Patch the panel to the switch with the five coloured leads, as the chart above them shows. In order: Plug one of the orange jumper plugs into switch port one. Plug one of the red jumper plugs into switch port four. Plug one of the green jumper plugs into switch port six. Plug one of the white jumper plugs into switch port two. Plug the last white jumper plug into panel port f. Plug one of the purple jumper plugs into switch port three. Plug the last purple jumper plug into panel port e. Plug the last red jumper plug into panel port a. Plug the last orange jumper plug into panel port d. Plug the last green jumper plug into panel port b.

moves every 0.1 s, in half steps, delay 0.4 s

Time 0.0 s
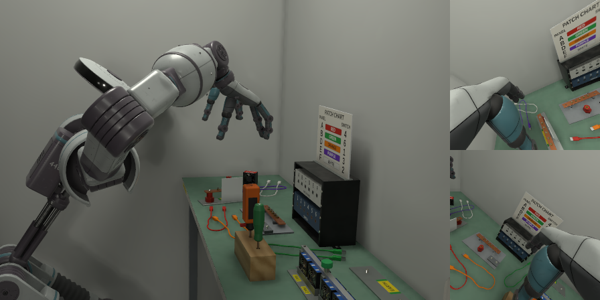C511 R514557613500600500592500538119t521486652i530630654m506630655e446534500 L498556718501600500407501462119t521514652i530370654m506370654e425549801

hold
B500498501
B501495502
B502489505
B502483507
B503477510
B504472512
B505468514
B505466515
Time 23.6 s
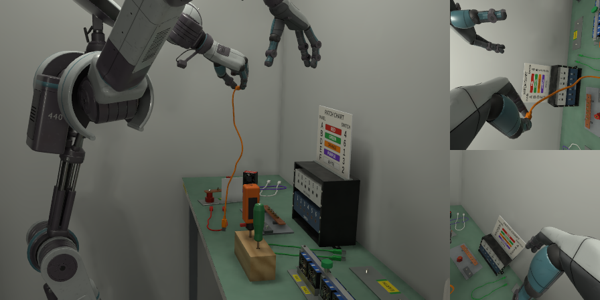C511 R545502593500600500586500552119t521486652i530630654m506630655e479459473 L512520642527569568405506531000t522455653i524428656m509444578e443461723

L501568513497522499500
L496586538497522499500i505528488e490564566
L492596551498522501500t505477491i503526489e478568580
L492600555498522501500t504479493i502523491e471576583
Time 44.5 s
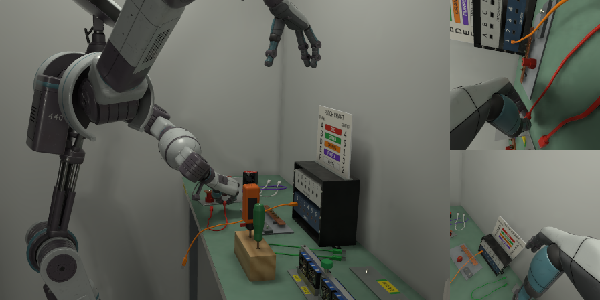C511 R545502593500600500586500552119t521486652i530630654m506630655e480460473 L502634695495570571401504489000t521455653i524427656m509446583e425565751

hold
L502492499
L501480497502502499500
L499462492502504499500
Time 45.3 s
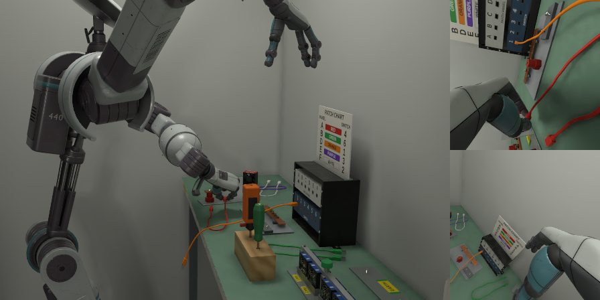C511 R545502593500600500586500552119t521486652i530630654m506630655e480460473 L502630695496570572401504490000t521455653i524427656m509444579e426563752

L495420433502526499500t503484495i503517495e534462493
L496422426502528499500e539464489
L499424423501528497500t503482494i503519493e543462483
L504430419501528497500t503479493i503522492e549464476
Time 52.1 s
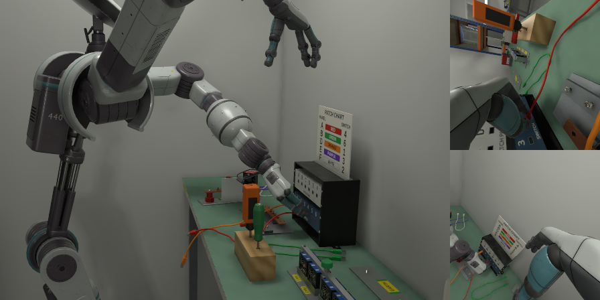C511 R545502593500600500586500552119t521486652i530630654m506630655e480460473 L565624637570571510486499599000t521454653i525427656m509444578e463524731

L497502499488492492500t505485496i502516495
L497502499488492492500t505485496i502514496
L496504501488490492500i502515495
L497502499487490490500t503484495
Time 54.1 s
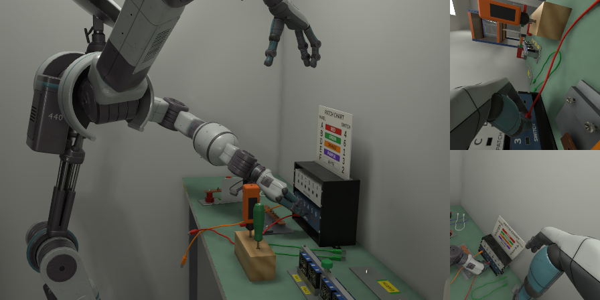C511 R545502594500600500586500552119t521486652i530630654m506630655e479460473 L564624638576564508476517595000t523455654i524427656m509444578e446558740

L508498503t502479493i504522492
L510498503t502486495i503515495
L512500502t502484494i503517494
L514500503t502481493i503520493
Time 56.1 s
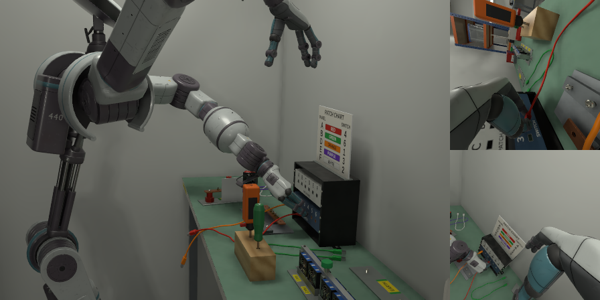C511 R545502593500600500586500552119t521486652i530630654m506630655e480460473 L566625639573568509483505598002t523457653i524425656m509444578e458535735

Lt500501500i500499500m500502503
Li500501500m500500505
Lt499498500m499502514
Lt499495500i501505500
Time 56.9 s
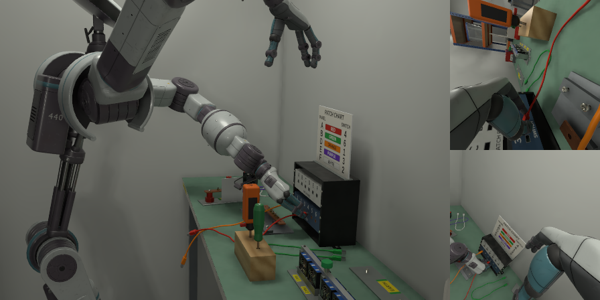C511 R545502593500600500586500552119t521486652i530630654m506630655e480460473 L565626638573567511482504598005t522460653i523422655m509446587e456539736

Lt504466485i506534484m501500496
Lt505459480i508540479
Lm500500496
Lm500500496
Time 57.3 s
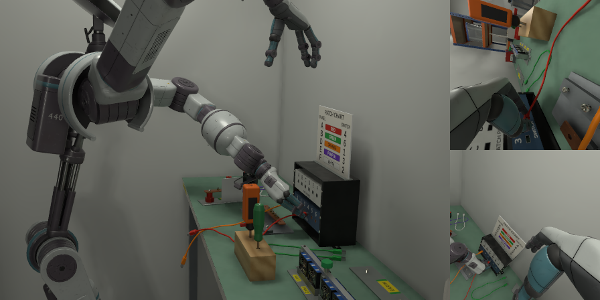C511 R545502593500600500586500552119t521486652i530630654m506630655e480460473 L565626638574567511482504598000t521457654i524426656m508446592e456538736

Lt506460481m500500496
Li508540479m500500496
hold
L505500502m500500496
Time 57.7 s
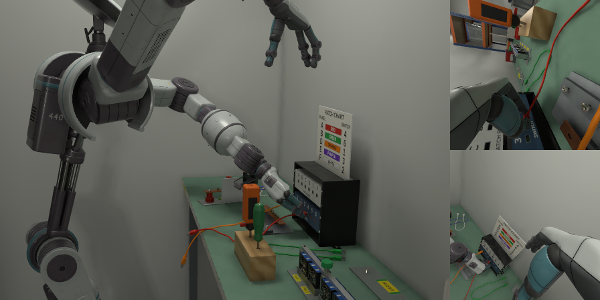C511 R545502593500600500586500552119t521486652i530630654m506630655e480460473 L565626638574567511481504598000t521454653i524428655m509446588e456539736

L515500505
L521500509
L526500511m500499498
L529502512
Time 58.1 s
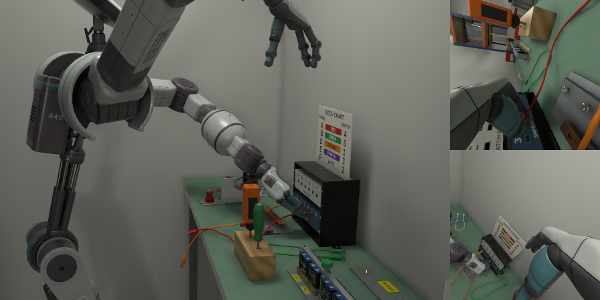C511 R545502593500600500586500552119t521486652i530630654m506630655e480460473 L565626638574567511482504598000t521454653i524428655m509446583e456539736

L529502512
L522504511
L522504511501498497500
L514504507
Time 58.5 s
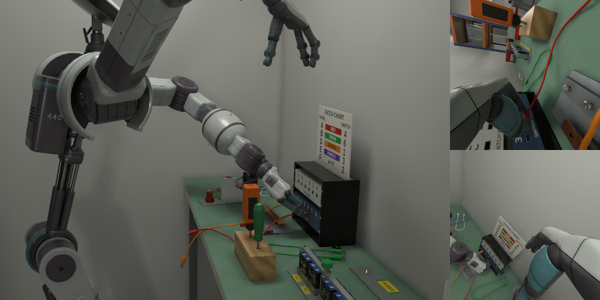C511 R544502593500600500586500552119t521486652i530630654m506630655e480460473 L566625639573567510482504598000t522454653i524428655m509445580e457538735

L504504505
L499504503
L496502500
L496502500
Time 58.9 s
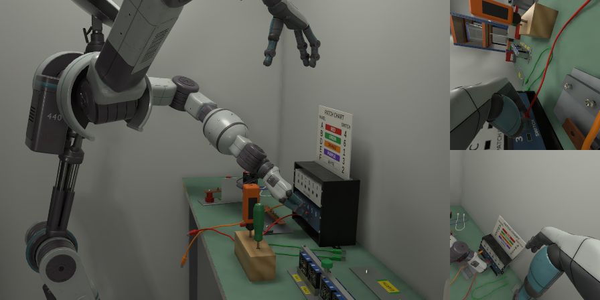C511 R544502593500600500586500552119t521486652i530630654m506630655e480460473 L567625639574567511482504598000t523454653i524427655m509445579e458537735

hold
L500502500
hold
hold
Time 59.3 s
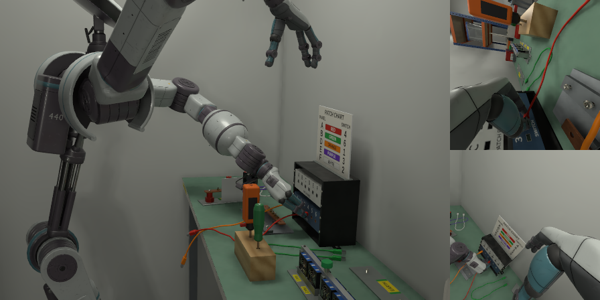C511 R546502593500600500586501552119t521486652i530630654m506630655e480460473 L567626639574567511481504598000t521454653i524427655m509445579e457539736

L500502500
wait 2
Lt504475490i505526489
Lt501496499i501505499
L500502500t500501500i499500500
Li497499500
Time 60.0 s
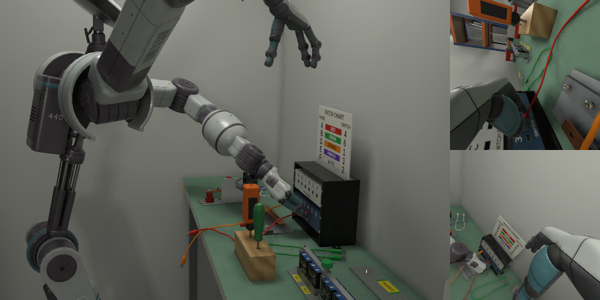C511 R545502593500600500586500552119t521486652i530630654m506630655e480460473 L567626639574566511481504598000t521454653i524427655m509445579e457539736

Lt500500499i499499499
Lt500500499i499500499
Lt500503500i499497499
Lt500504500i499496500
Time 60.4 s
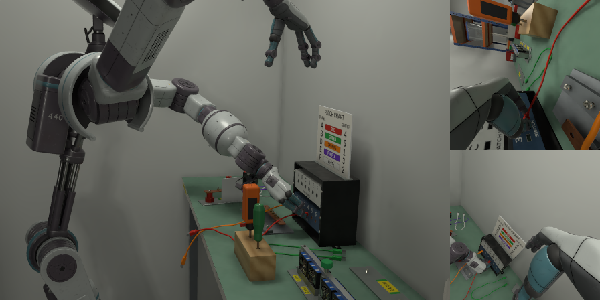C511 R545502593500600500586500552119t521486652i530630654m506630655e480460473 L567626639574566511481504598001t521456653i525426656m509445579e457539736

L498496501
L493486499i500499500m500500502
L487474494i500501500m500501509
L477460486500502500500m500500507
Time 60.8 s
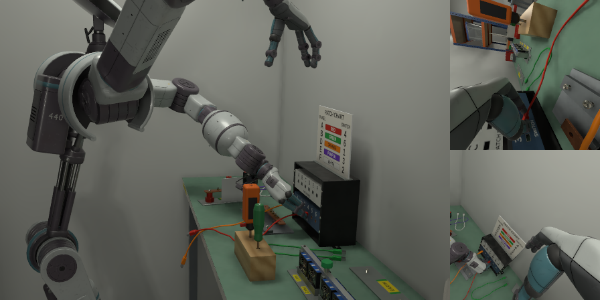C511 R545502593500600500586500552119t521486652i530630654m506630655e480460473 L567626639574566511481504598003t521458653i524423655m509445579e457539736

L467458472501506502500t501501501m500500504
L459466452501510502500i500501500m500500503
L456480434501514502500
L460498417503516501500e533482469
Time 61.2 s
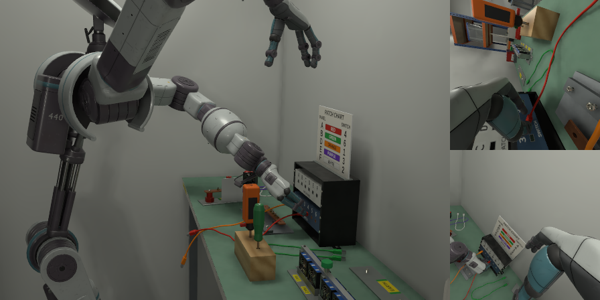C511 R545502593500600500586500552119t521486652i530630654m506630655e480460473 L565622638574566511482504598006t521461652i523421655m509446584e456537736

L477508410503518501500m499500503e546484453
L496520405503520501500e554492437
L518524406501520504500m500500503e561496426
L537528410501520504500m500500503e565494416
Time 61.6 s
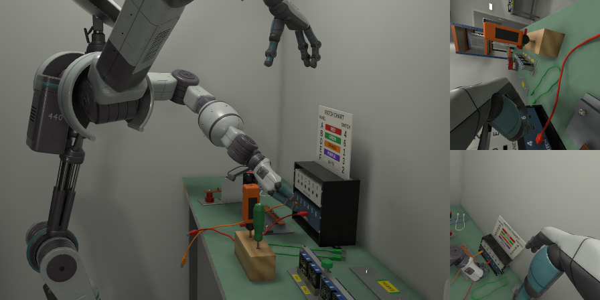C511 R545502593500600500586500552119t521486652i530630654m506630655e480460473 L557616627574567506489503599007t522462653i523422655m509446588e458531736

L554528416501520502500m500500502e566488407
L572516428502520499500e563474399
L583508439503518501500
L587508448503518501500
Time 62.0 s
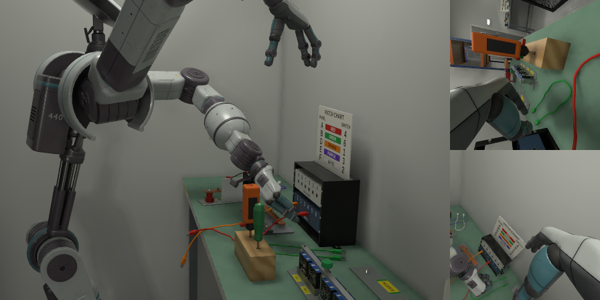C511 R545502593500600499586500552119t521486652i530630654m506630655e479460473 L557620608573568497502501600007t522462653i523423655m509446591e468529724

L582510456503516501500
L565520468500512500500
L543530478500508500500e517532452
L522542491500506500500e507548480
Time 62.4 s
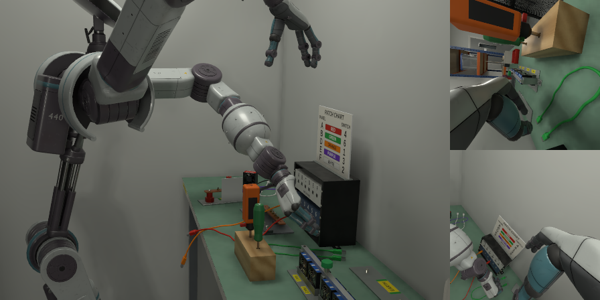C511 R545502593500600499586501552119t521486652i530630654m506630655e480460473 L572624593572569488516500599007t522462653i523423655m508446593e481524704

L508542499e501548493
L501534502e498540501
L500520500e497526503
L500510500
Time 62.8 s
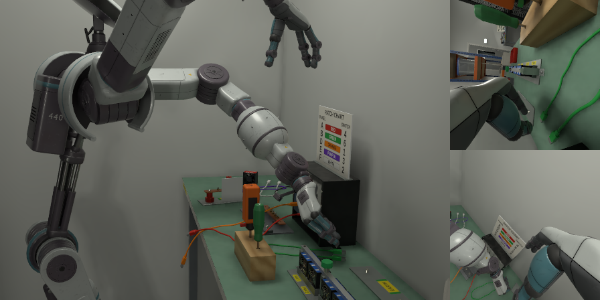C511 R545502593500600500586500552119t521486652i530630654m506630655e480460473 L584629587570569483524499597007t522462653i523423655m508446593e488524687

hold
L500500500
hold
hold
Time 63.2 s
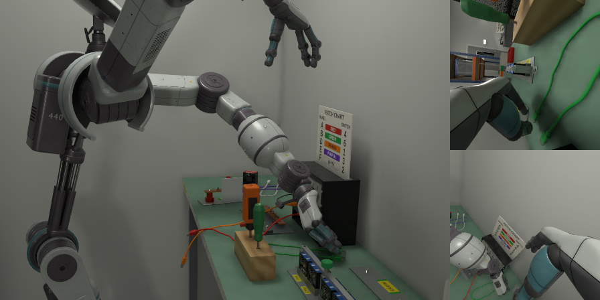C511 R545502594500600500586500552119t521486652i530630654m506630655e480460473 L585635587570569482525500597007t522462653i523423655m508446593e488532686

hold
L500500500t500502500i500497500
L499506498496496501500
L499510496494492502500t500502500
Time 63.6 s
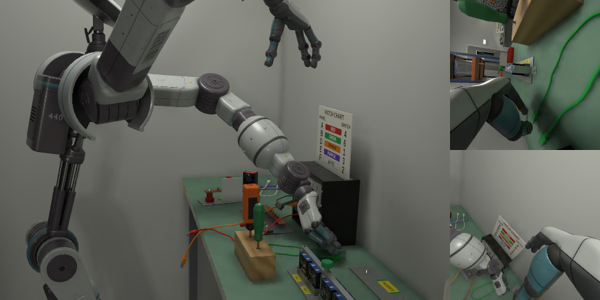C511 R545502593500600500586500552119t521486652i530630654m506630655e480460473 L584635587570569482525499597007t522462653i523423655m508446593e488533686

L497514497493492503500
L499512498
L501512502
L500512500e496522506
L497512499
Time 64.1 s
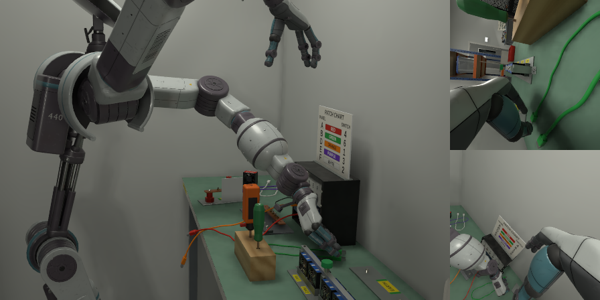C511 R545502593500600500586500552119t521486652i530630654m506630655e480460473 L584636586570569483521502598010t521464653i524420655m508446593e488535687

L497514499
L503510501
L500512500
L500512500
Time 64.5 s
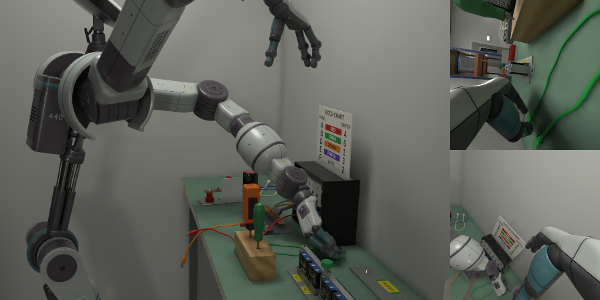C511 R545502593500600500586500552119t521486652i530630654m506630655e480460473 L584639586570569483521504598010t521464653i524420655m508446593e487539688

L500500500
hold
hold
hold
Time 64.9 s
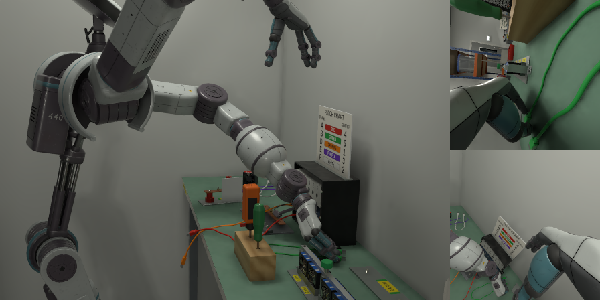C511 R545502593500600500586500552119t521486652i530630654m506630655e480460473 L584641586570569483521504598010t520464653i523420655m508446593e487542688

hold
hold
L500502500500498500500t501497500i500501500
L500504500498498501500t501494500i500505500
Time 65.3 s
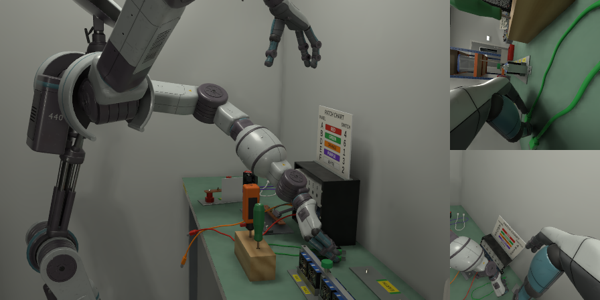C511 R545502593500600500586500552119t521486652i530630654m506630655e480460473 L584641586570569483521504598010t521464653i524420655m508446593e487542688

hold
Lt501494500i501505500
Lt501494500i501506500
Lt501494500i501506500
Lt501494500i501507500
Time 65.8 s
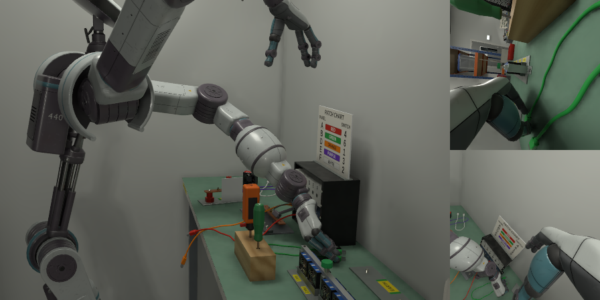C511 R545502593500600500586500552119t521486652i530630654m506630655e480460473 L584641586570569483520504598007t520461654i523422655m508446593e487542688

Lt501494498i501508498m500500499
L501500502t502484494i503518493m500500497
L503494501t503475489i505527488m500501496
L503484501t503472488i505529487m500500496e499490507
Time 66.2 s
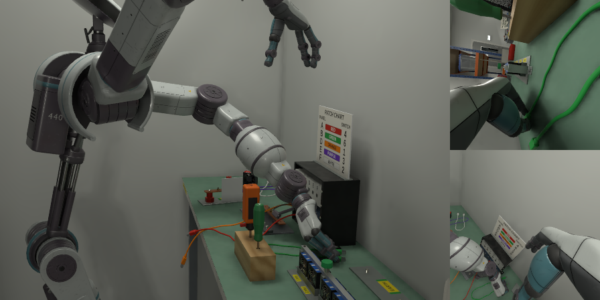C511 R545502593500600500586500552119t521486652i530630654m506630655e480460473 L584640586570569482520505598000t521456654i524425656m508446593e486543689

L500476500t503478492i504521492m500500496
L498470501t503486496i501514495m500500496
L500466500t505489497i497512496m500500496
L502472499m500500496e499482507
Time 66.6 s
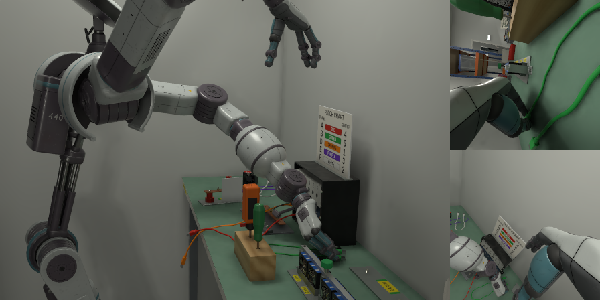C511 R545502593500600500586500552119t521486652i530630654m506630655e480460473 L584640586570569483520505598000t521455653i524427655m508446590e486542689

L499482498500500500500m500500496
L500492500
Lm500500496
hold
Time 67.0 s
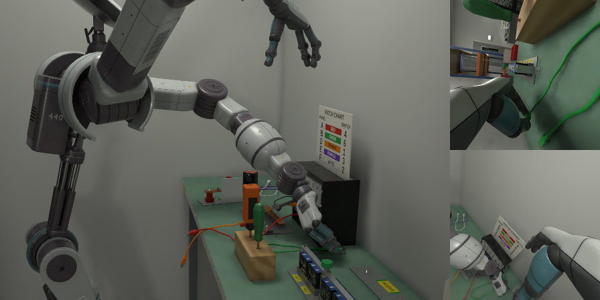C511 R545502593500600500585500552119t521486652i530630654m506630655e480460473 L584634587570569483520504598000t520455653i524426655m508446585e486538690

hold
L500498500m500498499
hold
L500498500
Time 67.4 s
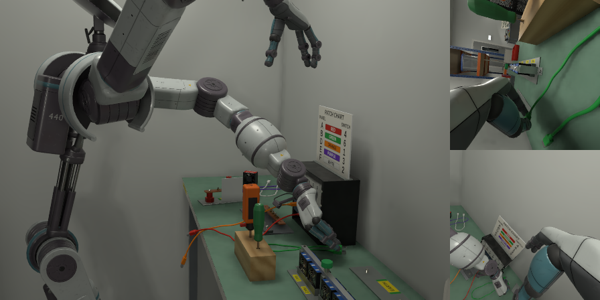C511 R545502593500600500586500552119t521486652i530630654m506630655e480460473 L584632586570569483520504598000t521455653i524426655m509446580e486537691

L500486500
L498468501499500498500
L491442506e494460522
L482424509499500498500e489444532
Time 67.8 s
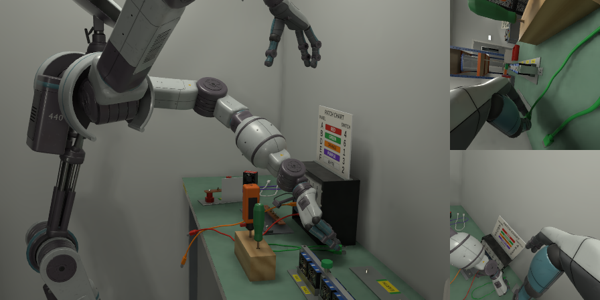C511 R545502593500600500586500552119t521486652i530630654m506630655e480460473 L584632586570569483520504598000t521455653i524426655m509444579e486537691

L474404517e483422539
L464396519499500496500t503486496i502515495e478410541
L460392523
L458394523499500496500t503483494i503517494
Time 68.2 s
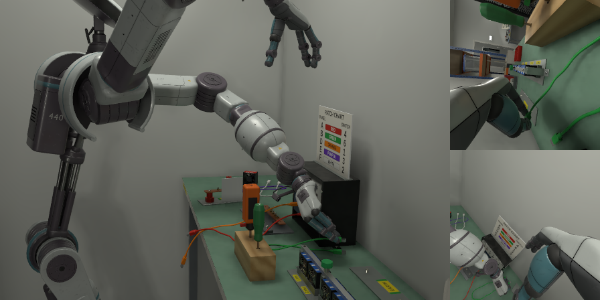C511 R545502593500600500586500552119t521486652i530630654m506630655e480460473 L583624587571568483520504598000t521455653i524426655m509444579e486532693

L458394525t504480493i504520493
L458394525499500498500t504478492i504523491
L458392525499500498500t504476491i504525490
L458392523499500498500t504473489i504528488
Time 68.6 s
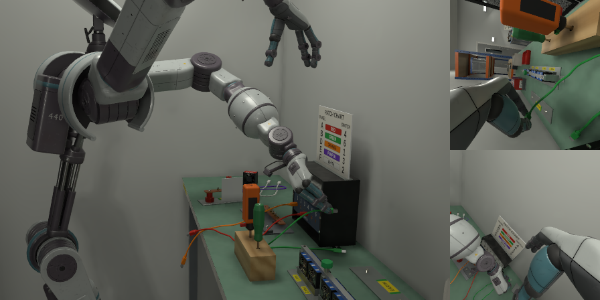C511 R545502593500600500585500552119t521486652i530630654m506630655e480460473 L576602591573566483519504598000t521455653i524426655m509444579e482514701

L458392523499500498500t505473489
L458392523
L458392523
L458392525
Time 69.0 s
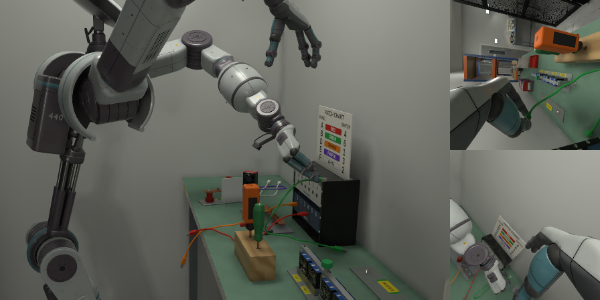C511 R545502593500600500585501552119t521486652i530630654m506630655e480460473 L567581596574565483519505598000t521454653i524427655m509444579e474494708

L458392525
L458392523
L460390525t507475490i501528487
L460390525
